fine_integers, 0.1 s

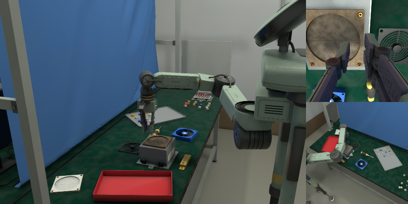R 698 -180 159, 0 0 -100, 100 -2 0, 21. Base. Camera 240 1002 712, 32 -89 -31, -94 -34 -2
69804,-18020,15914,22405,21998,-20,2089,0,0,0

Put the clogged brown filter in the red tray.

70498,-18811,13396,22411,21998,-3,1895,-5,-5,0
